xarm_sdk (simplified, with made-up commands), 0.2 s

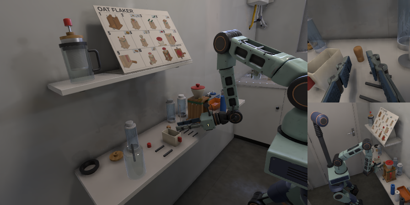R 528 22 50, 84 48 -26, 50 -87 0, 38. Base. Camera 27 636 480, 71 -62 -33, -68 -73 -11
arm.set_servo_cartesian([528.3, 22.4, 50.4, 179.9, -75.1, 30.1])
arm.set_gripper_position(236)
base.move(0.0, 0.0, 0.0)

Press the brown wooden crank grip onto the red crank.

arm.set_servo_cartesian([538.9, 29.0, 47.4, 180.4, -75.1, 29.7])
base.move(0.0, 0.1, 0.0)
